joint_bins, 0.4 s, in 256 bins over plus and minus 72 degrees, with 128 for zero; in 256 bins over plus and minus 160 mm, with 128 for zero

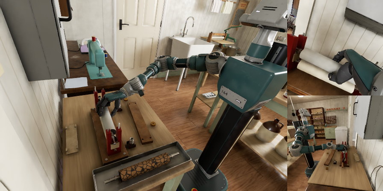R joints 53 61 -66 100 -162 25 -106, 663 -211 851, 49 30 -82, 86 1 51, 42, tips 17 19 124, 25 76 126, 7 75 126, -10 43 56, -22 42 51. Torso joints 599. Base. Camera 765 343 1339, -40 -74 -55, -90 42 10

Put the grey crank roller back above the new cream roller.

126 128 131 128 130 128 125 149 127 123 128 127 135 127 127 134 127 128 126 133 128 126 132 128 128 128 128
